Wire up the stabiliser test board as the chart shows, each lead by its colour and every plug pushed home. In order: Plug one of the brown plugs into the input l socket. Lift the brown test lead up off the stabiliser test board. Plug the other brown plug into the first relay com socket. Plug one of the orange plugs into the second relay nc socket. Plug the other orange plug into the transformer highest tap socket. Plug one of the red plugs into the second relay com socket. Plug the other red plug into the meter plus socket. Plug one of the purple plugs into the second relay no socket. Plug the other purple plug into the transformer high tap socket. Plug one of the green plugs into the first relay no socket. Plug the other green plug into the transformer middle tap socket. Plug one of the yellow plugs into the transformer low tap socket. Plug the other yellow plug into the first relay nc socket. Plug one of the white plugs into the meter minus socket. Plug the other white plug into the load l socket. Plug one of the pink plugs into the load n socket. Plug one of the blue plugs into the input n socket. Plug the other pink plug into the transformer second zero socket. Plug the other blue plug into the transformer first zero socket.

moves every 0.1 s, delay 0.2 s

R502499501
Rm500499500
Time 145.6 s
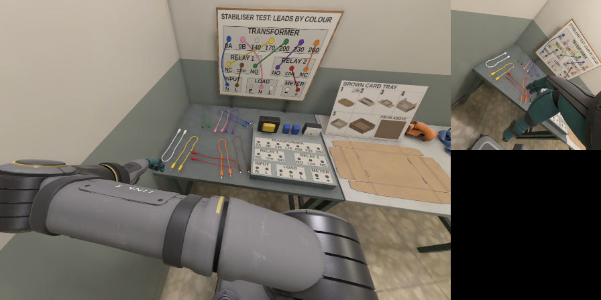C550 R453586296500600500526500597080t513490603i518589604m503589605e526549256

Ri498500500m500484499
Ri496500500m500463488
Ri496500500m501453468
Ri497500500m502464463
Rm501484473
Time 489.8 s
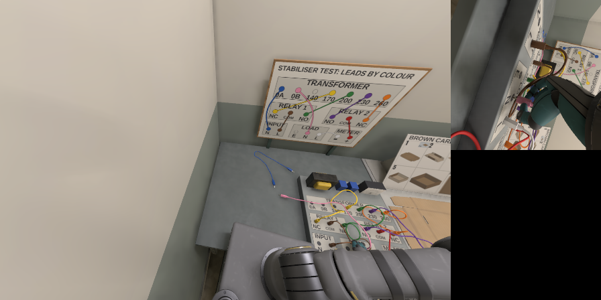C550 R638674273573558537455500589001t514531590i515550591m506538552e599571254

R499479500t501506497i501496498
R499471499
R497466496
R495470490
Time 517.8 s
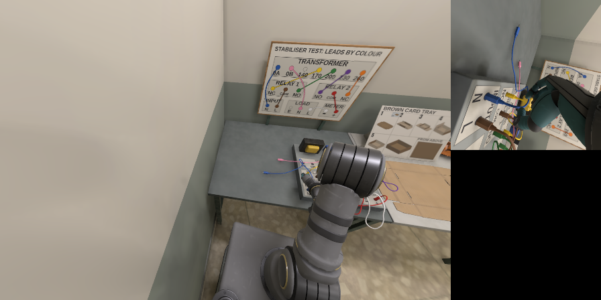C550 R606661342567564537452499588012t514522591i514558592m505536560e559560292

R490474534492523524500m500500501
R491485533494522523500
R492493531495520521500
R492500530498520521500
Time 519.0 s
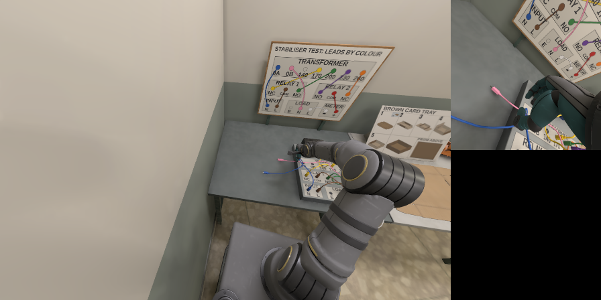C550 R593660374496600501533500594012t514522590i514558592m505536562e573562288

R493533519506510510500
R495524513
R497513507
hold
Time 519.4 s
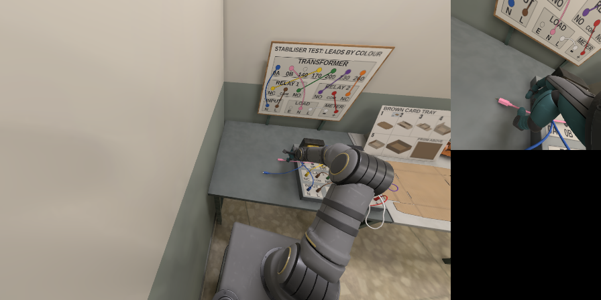C550 R590672382479597511550501586012t514522590i514558592m505536562e576572297

hold
hold
R497508505500499500500
R494517510501497501500
R492524514501496502500
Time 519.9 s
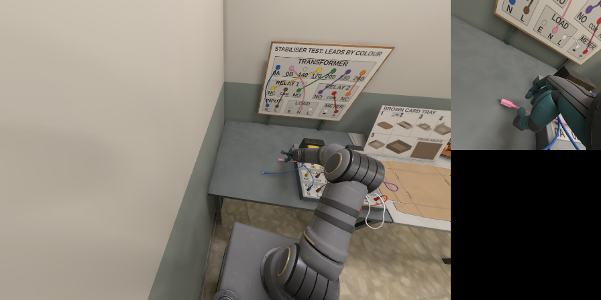C550 R590675384479597512550500586012t514522590i514558592m505536562e575575300

R493525513501496502500
R495523510
R497521506
R498517503
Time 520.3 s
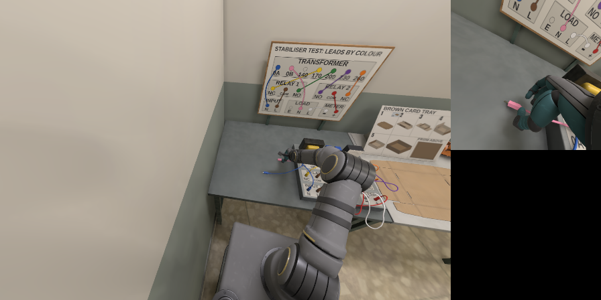C550 R587682388477596512547500588012t514522590i514558592m505536562e577582303

R500513501
R500508500
hold
hold
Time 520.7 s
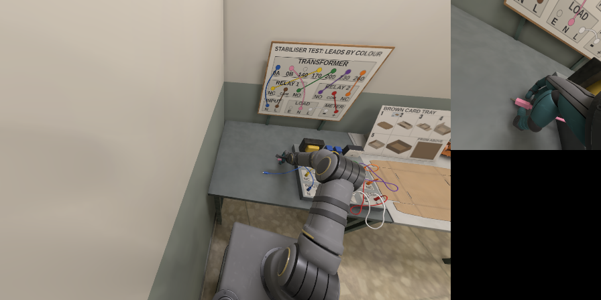C550 R586689389476596512546500589012t514522590i514558592m505536562e578588306

hold
hold
Rt501505500i501495500
hold
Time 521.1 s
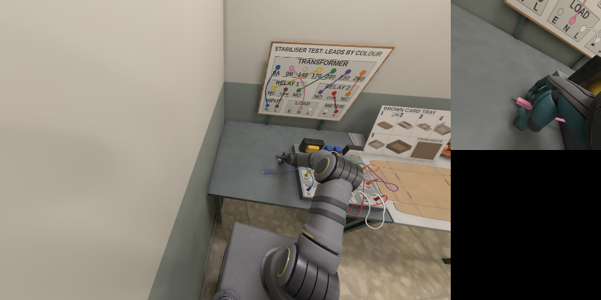C550 R586690389476596512546500589012t514522590i514558592m505536562e577588306

Rt500504500i500495500
Rt500502500i500495500
Ri501495500
Rt500501500i501495500
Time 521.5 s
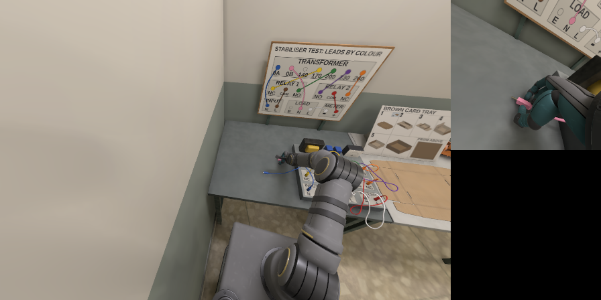C550 R586690389476596512546500589006t515526590i515553592m505536562e577588306

Rt500497500i501495500
Rt500501499i500498498
Rt501506497i501494496m500500498
Rt501512495i501492494m500500497
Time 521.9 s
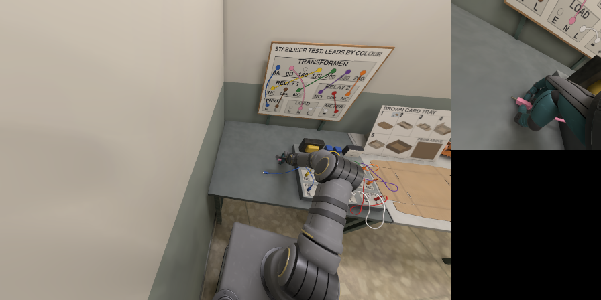C550 R586690389476596512546500589004t515526591i516548592m505536562e577588306

Rt501512494i502491494
Rt501512495i502489494m500500497
hold
Rm500500497
